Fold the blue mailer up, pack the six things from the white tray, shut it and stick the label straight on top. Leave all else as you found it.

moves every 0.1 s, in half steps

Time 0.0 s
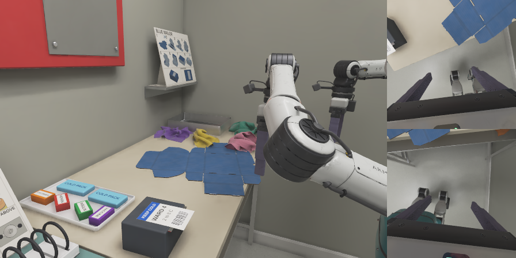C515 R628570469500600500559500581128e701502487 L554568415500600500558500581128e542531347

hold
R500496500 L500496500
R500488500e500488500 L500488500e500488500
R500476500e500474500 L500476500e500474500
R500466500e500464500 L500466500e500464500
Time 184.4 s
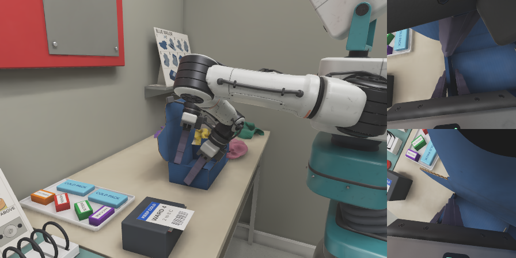C515 R487586457475594477501524597000e571518506 L498600452451586513537507593023e501508384

R496486501502496498500 L498502502
R503472510505500497500 L500500500498500498500
R539468552513522482500 L498500500498500488500
R580472596521544467500e517444525 L496498499495500475503
R593478618521548465500e529454538 L496498499494500471500
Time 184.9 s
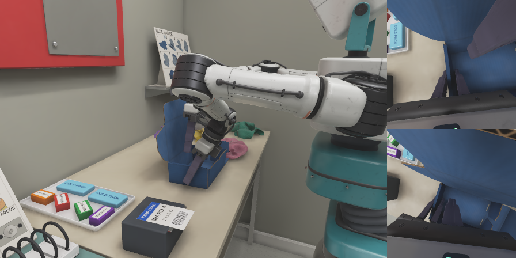C515 R495580468487598489519513597000e573510508 L497600452460591511537506593023e500507382

R588482623516538472500e540472550 L496498499494500471497
R578490626504522484500e557486568 L498498500494500469500
R567496628495508495500 L498496500496500471487
R563498630490502501500 L500496502498500482500
R559498627490500501500 L500500500499500494497
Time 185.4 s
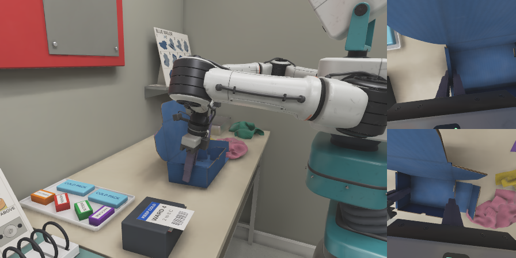C515 R517576507496600492538509592000e590507528 L496599452484599507538499593009e499509377

R559500625492500503500
R556506621492500503500
R542534591492500503500 L500502500
R525564554494500503500
R509582521496500501500
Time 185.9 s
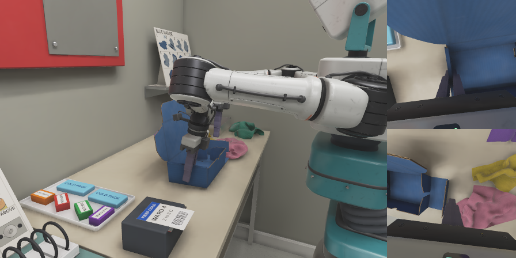C515 R527584530493599484537517591000e607514538 L496599452484598507538500593009e499509377

R500580502496500501500e498532500
R497550494e496514499
R499516496 Le501496504
hold
hold
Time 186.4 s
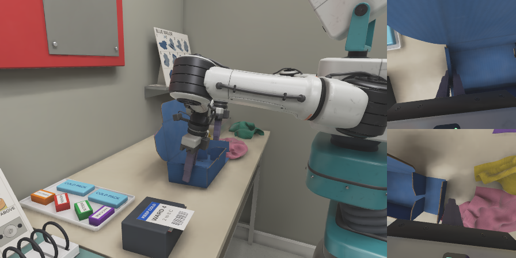C515 R527595530493598482537519591000e607517538 L496599453484598507538500592009e499508377

hold
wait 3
R500498500 L502502498
hold
R500498500
hold
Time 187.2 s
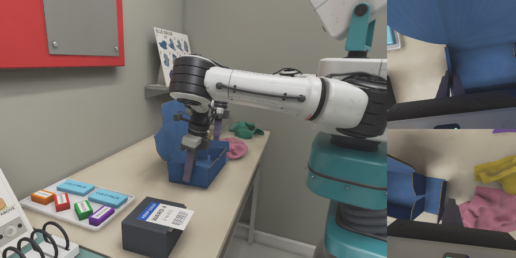C515 R527594530493598482537519591000e607517538 L497599452483598507538500593009e499508377

hold
hold
R499520494
R496536487502500498500
R494540485
R494532487502500500500
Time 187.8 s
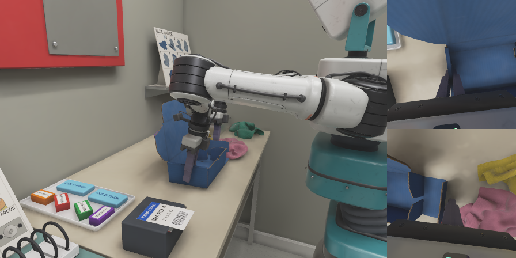C515 R527599529493598483537518591000e605519537 L497599452483598507538500593009e499508377

R497524490
R497516492
R495510491
R495504489
R495500491
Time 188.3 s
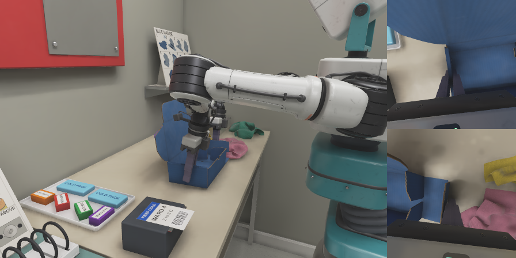C515 R526604526493598484538518591000e604521536 L497599452484598507538500592009e499508377

R495498491
R497494494
R497488494
R497480494496500501500
R495474491492500503500
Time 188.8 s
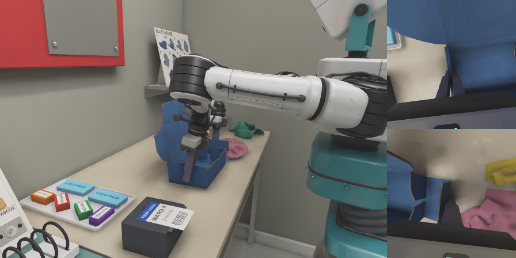C515 R525603524493598484538517591000e604520537 L496599452483598507538500592009e499508377

R494470487487500506500
R492470483485500508500
R494480487489500505500
hold
R497498494
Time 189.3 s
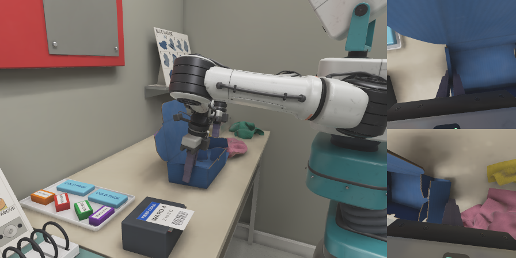C515 R524596522490596475538527589000e606520538 L496599452483598507538500592009e499508377

R497498494498498502500
hold
hold
R496488485492500503509
R491478477485500506520
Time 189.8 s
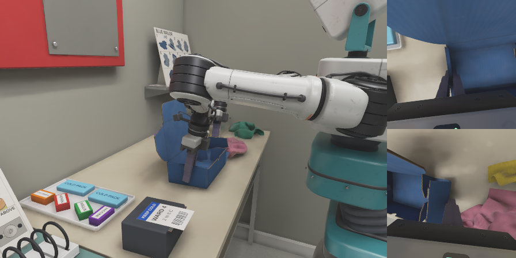C515 R524596522489596474537528589000e606520538 L496599452483598507538500592009e499508377

R490478472481498509500
R490484470477498509532
R488492468479498507500
R488494470481500507536
R486496470483500508500
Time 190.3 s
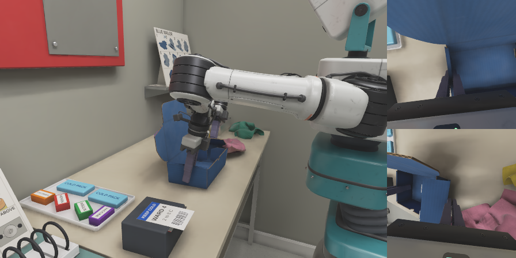C515 R521591515482588457534547581014e608523538 L496599452483598507538500592009e499508377

R488498472487500506500
R491494479491500505500
R497490490494500503500
R499484496
R499482496
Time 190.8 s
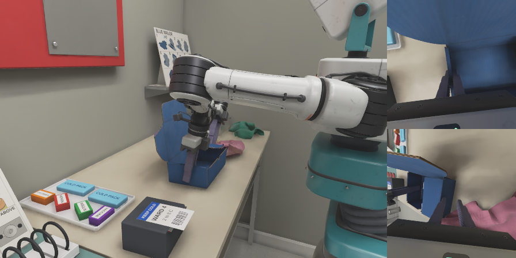C515 R520589510479584450532555577036e609525538 L497599452484598507538500592009e499508377

R495482491500500500504
R494488487502500500510
R489496478508500503500
R486504470515500506513
R483510463524500499500
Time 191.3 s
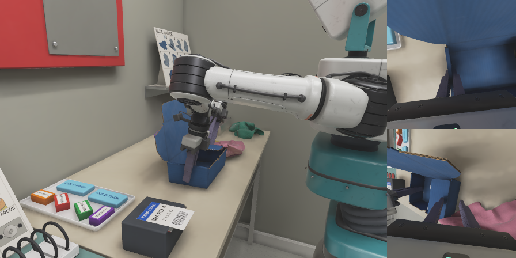C515 R518586506477586454531552580049e608522538 L497599452483598507538500593009e499508377

R486512468529502492500
R491506481519502493500
hold
hold
hold
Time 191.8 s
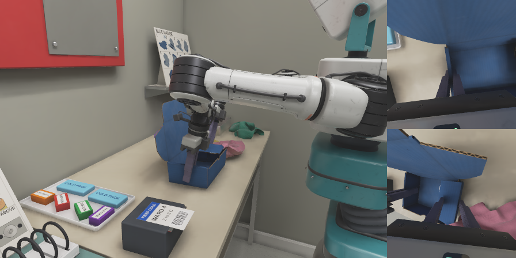C515 R516588501480593468534537587049e603519536 L497599452484598507538500593009e499508377

hold
hold
R502500502498498502497
R506496517489498505509
R511490534481498507500
R518482545484498500497
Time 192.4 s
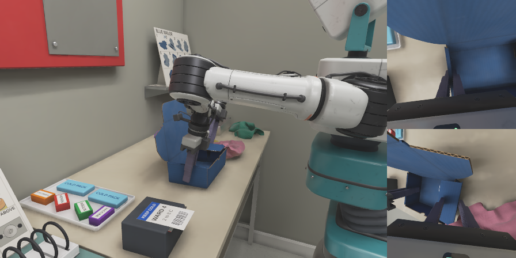C515 R517586505478589461531545584046e607521538 L497599452484598507538500593009e499508377

R523482550491500489500
R524486558499500490500
R529496567505500495500
R532502573509500495504e517486506
R532502573513500494506
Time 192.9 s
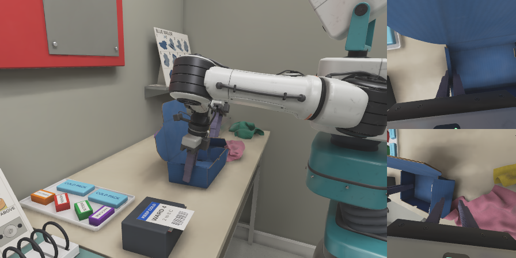C515 R524584522484590460534543584044e610519539 L497599452484598507538500592009e499508377

R531498571513502494500
R530492563511508491506
R527486536506534485500
R525486508499562478505
R523486491495576475500
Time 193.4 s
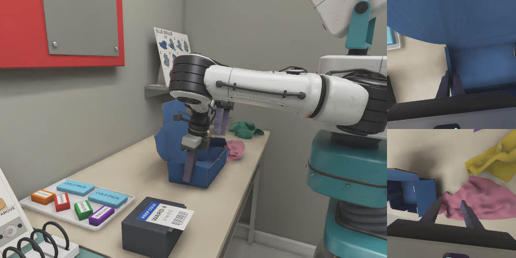C515 R532581534487594470559532574060e615515541 L497599452484598507538500592009e499507377

R524488485495580475505e529476506
R525488483494582473500
R525486483492582473505
R522486485493582475500
R522488485495576477500
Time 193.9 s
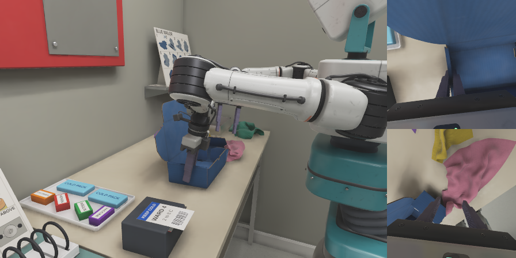C515 R539578530489596475599513507070e622510543 L497599452484598507538500592009e499508377

R513492492496546485500
hold
R500500500498502498500
hold
hold
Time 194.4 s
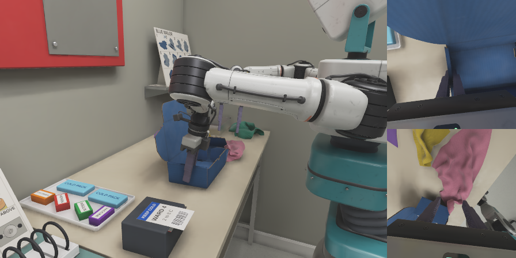C515 R541577529490597476599506486070e622509543 L497599452484598507538500592009e499508377

L500500500498500500515
hold
hold
hold
hold
hold
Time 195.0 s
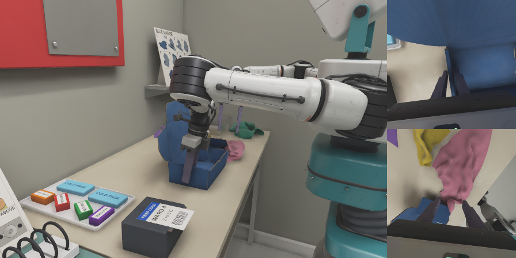C515 R541577529490597476599506486070e622509543 L497599452484598506538500592024e499508378

L504482499
L508448497
L512424498
L516418498502500498500
L523432523509500493500
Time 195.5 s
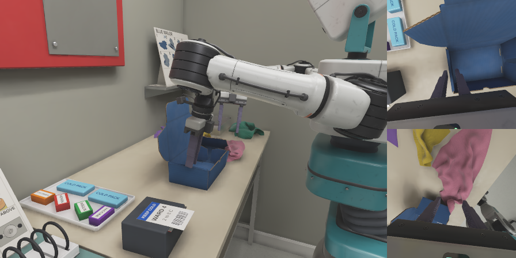C515 R541577529490597476599506486070e622509543 L500583453485598508538498592024e500501374

L534452563518502484500
R500502500 L541470595527504478500
L544478605532504474500e500522526
R503510490500502500507 L544480607534504474500
R508528471500506500500 L544480609534504474500
